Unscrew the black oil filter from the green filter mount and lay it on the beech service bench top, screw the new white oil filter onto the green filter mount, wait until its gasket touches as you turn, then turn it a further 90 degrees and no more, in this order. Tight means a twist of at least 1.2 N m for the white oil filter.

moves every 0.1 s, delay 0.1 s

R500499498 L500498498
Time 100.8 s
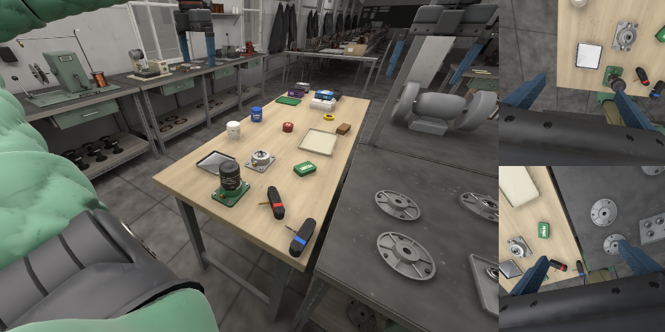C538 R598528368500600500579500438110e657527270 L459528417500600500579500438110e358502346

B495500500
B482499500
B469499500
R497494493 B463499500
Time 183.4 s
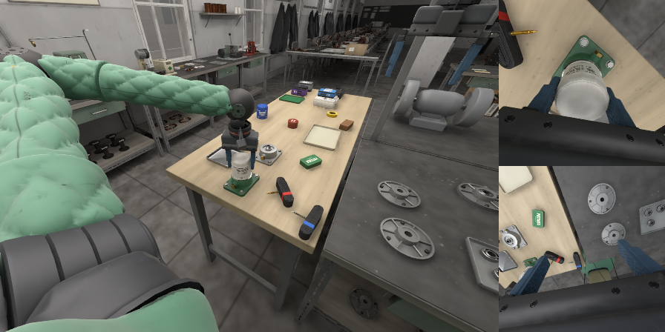C538 R598528368500600500579500438110e657527270 L492602379500600500403500524068e368525367

L500499500500561500500
L500499499500557501500e503500504
L500499499500538500500
L499499498500518500500
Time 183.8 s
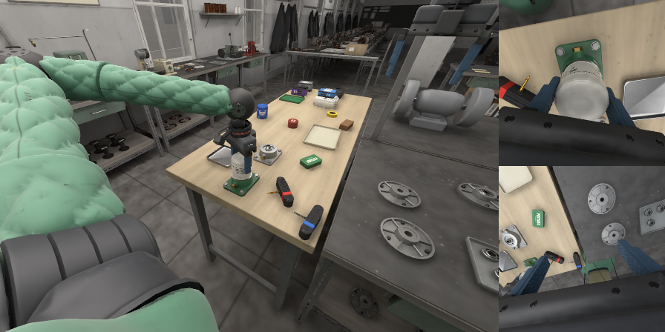C538 R598528368500600500579500438110e657527270 L492602379500600500457500590068e368527368

hold
hold
L500498499500500500500
hold
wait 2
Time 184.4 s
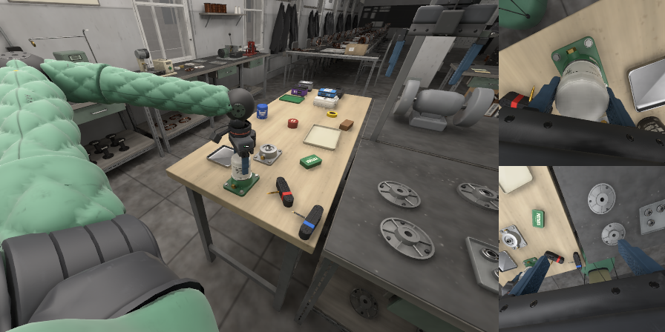C538 R598528368500600500579500438110e657527270 L492602379500600500463500593068e368527368

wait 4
L500498499500500500514
L500498499500500500511
L500498499500497500500
L500498498500480500500
L500499498500460500500
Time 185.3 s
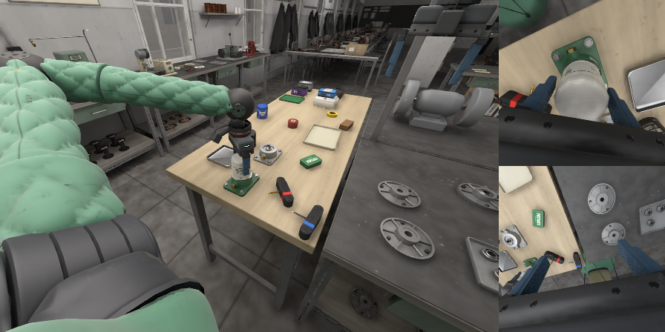C538 R598528368500600500579500438110e657527270 L492602379500600500459500591079e368527368

L500498498500449500500e504494502
L500498499500447500500
L499498499500447500500
L500498499501447500500e506495503
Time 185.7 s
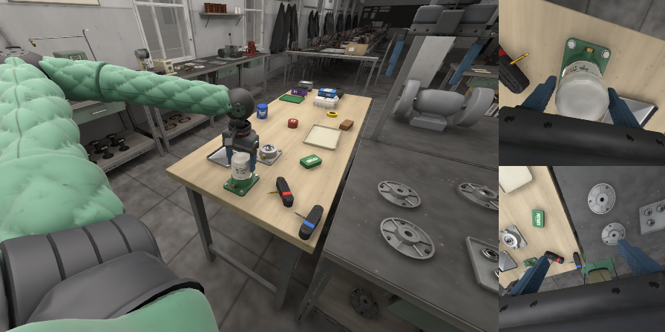C538 R598528368500600500579500438110e657527270 L492602379500600500406500534079e368525367

L500498498501447500500
L500499498500447500500
L500499499500448500500
L500498499500447500500
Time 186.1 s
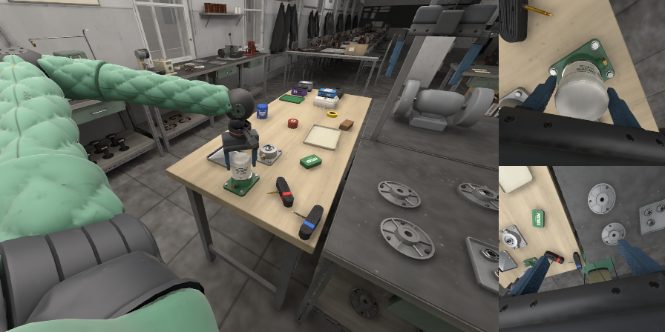C538 R598528368500600500579500438110e657527270 L492602379500600500405500468079e368525367

L500498499500448500500e504493502
L500498498500447500500
L500498498500447500500e506494503
L500498499500450500500
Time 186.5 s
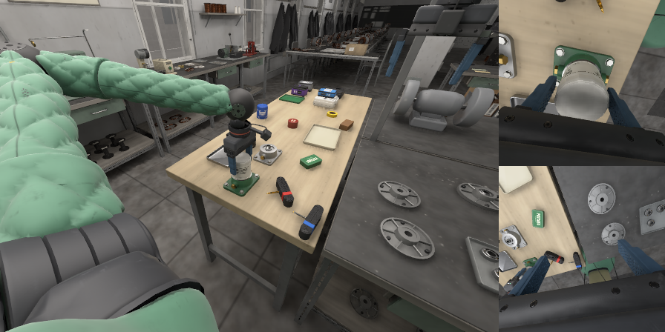C538 R598528368500600500579500438110e657527270 L492602379500600500460500408079e369522367

L499499499500467500500
L499498499500487500500
L500498498
L500498499500500500460
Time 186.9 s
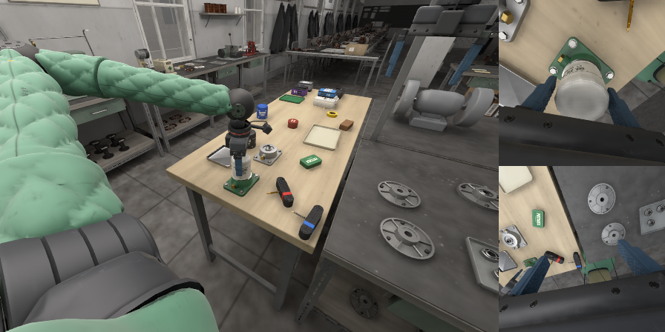C538 R598528368500600500579500438110e657527270 L492602379500600500489500401079e369522367

L500498499500500500460
L500498499500500500460
L500499498500500500460
L500499499500500500490
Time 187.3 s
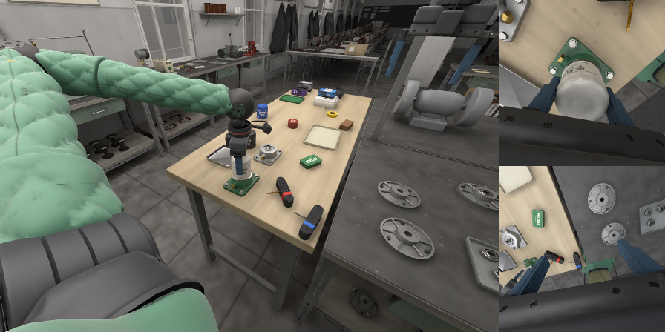C538 R598528368500600500579500438110e657527270 L492602379500600500489500401068e369522367

L500499499500500500490
L500499499500503500490
L500499499500518500500
L500499499500537500500
L500499499501551500500e504504504
L499498499500558500500
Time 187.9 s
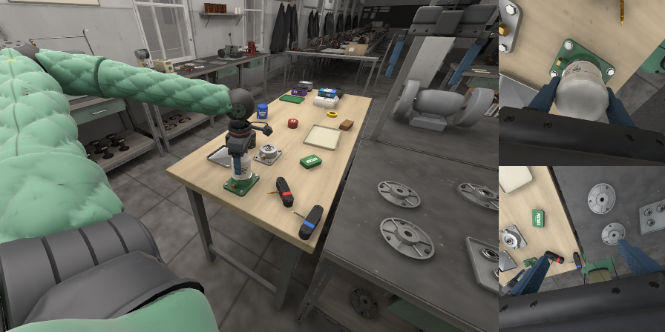C538 R598528368500600500579500438110e657527270 L492602379500600500467500406068e369522367

L500498499500560500500
L500498499501562500500
L500498498500562500500e505500504
L500498497500564500500
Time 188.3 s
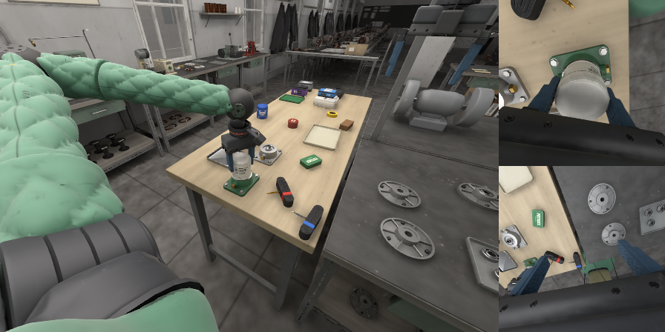C538 R598528368500600500579500438110e657527270 L492602379500600500410500456068e368524367

L500498498500564500500e504504504
L500498499500561500500
L500499499500561500500
L500498499500562500500
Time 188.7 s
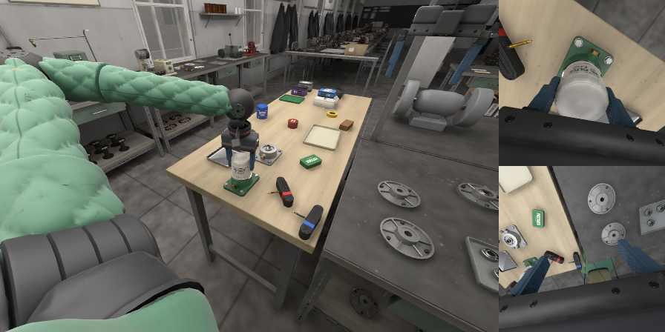C538 R598528368500600500579500438110e657527270 L492602379500600500412500548068e368526368

L500498499500562501500e505500504
L500498498500558501500
L499498498500540500500
L499498498500517500500
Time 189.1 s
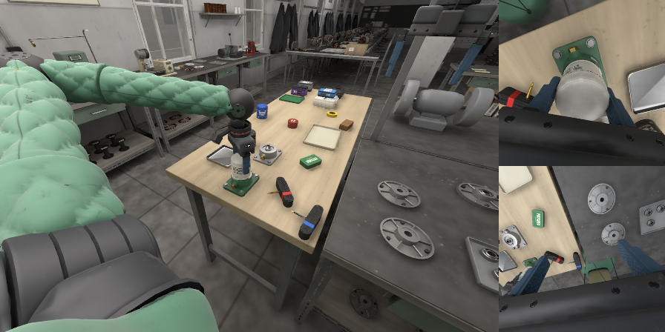C538 R598528368500600500579500438110e657527270 L492602379500600500473500596068e368527368

hold
hold
hold
hold
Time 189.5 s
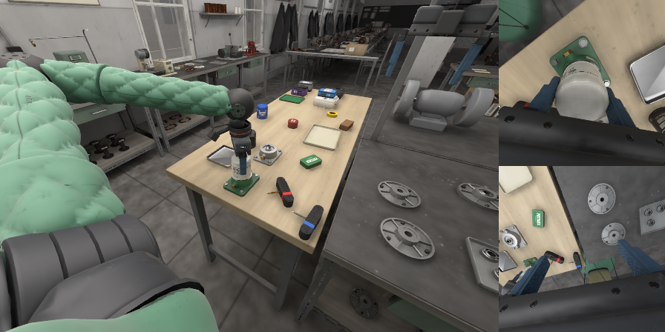C538 R598528368500600500579500438110e657527270 L492602379500600500479500598068e368527368

L501498499500502500516
hold
hold
hold
hold
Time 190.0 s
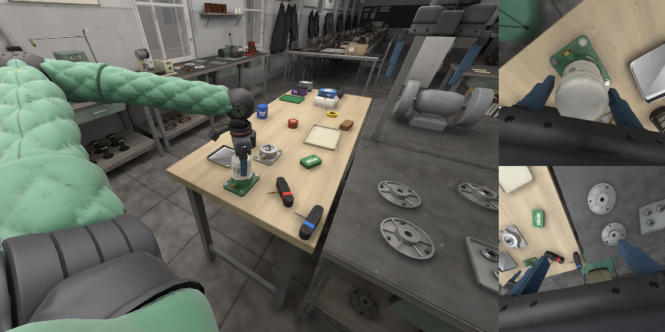C538 R598528368500600500579500438110e657527270 L492602379500600500480500598084e368527368

L499499498
L499492498500500500526
L499481498
L500466499
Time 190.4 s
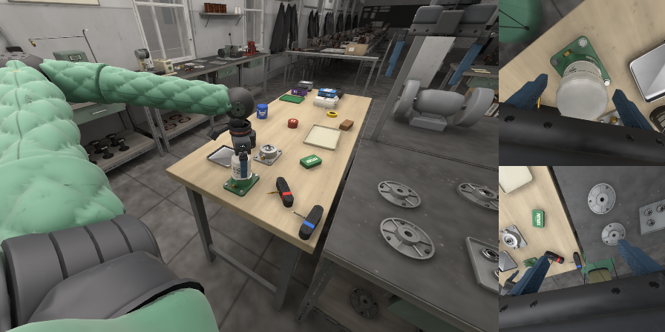C538 R598528368500600500579500438110e657527270 L492599379500600500480500598110e367527367

L500451499
L500447499e502485497
L500451498e503486498
L500462498
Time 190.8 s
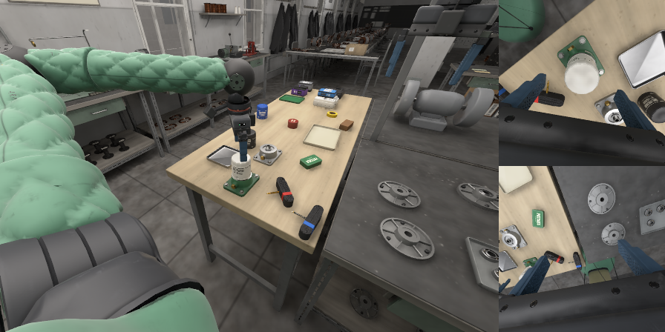C538 R598528368500600500579500438110e657527270 L492580379500600500481500598110e366523365

L500472499
L500482499
hold
hold
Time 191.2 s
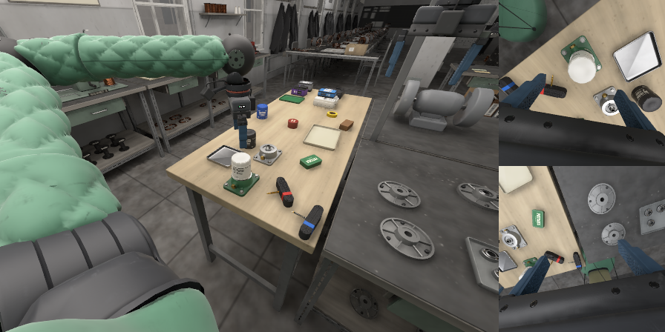C538 R598528368500600500579500438110e657527270 L492572379500600500481500598110e366520364

hold
hold
hold
hold
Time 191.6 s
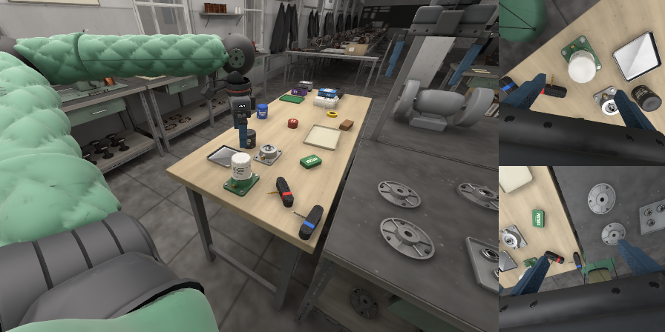C538 R598528368500600500579500438110e657527270 L492572379500600500481500598110e366520364

hold
L500499498
hold
hold
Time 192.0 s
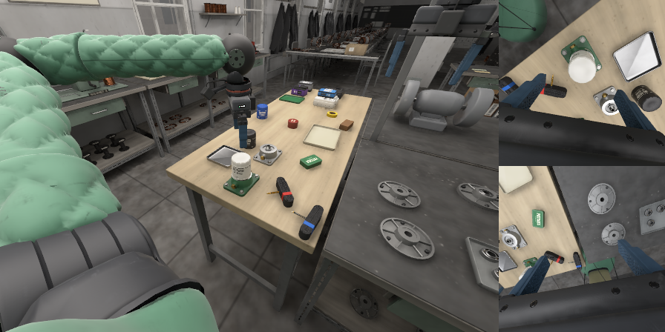C538 R598528368500600500579500438110e657527270 L492572379500600500481500598110e366520364

hold
hold
hold
hold
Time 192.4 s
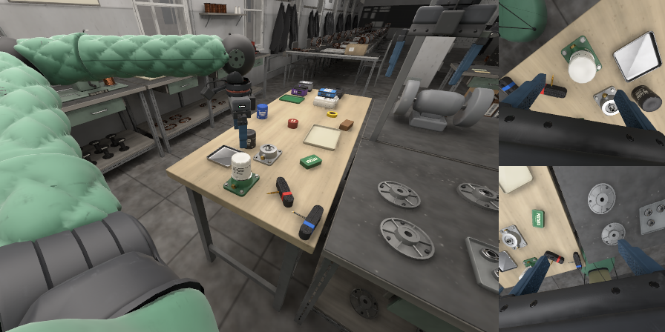C538 R598528368500600500579500438110e657527270 L492572379500600500481500598110e366520364

hold
hold
hold
hold
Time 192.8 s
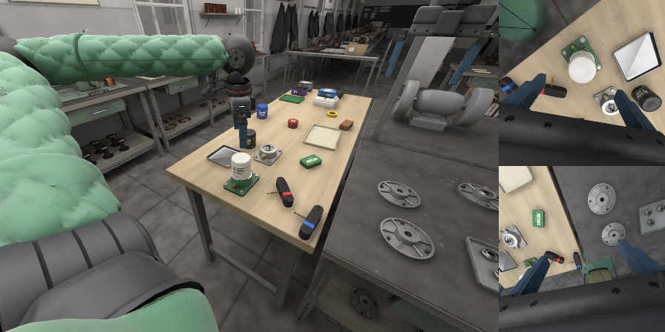C538 R598528368500600500579500438110e657527270 L492572379500600500481500598110e366520364

hold
hold
hold
hold
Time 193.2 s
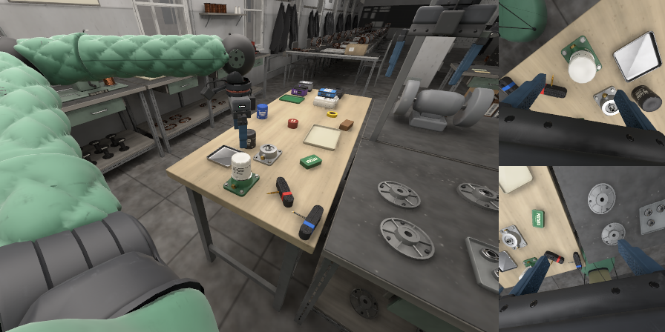C538 R598528368500600500579500438110e657527270 L492572379500600500481500598110e366520364

hold
hold
hold
hold
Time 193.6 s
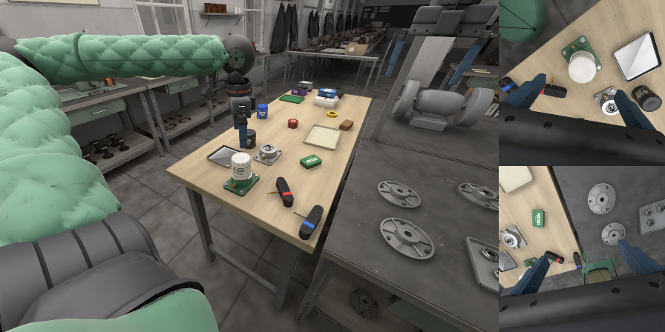C538 R598528368500600500579500438110e657527270 L492572379500600500481500598110e366520364

done
